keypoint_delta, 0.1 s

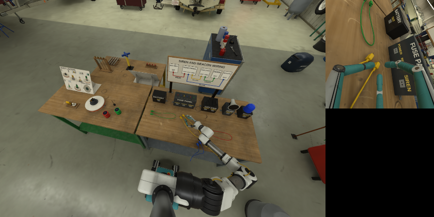R 257 1054 550, -46 47 75, 61 -44 65, 28, tips 0 -21 200, 18 10 200, -18 10 200. Base. Camera 1123, 0 84 54, 100 1 0

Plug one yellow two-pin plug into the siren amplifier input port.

R508508503501501502502501501i500500500m500500500 B500500500
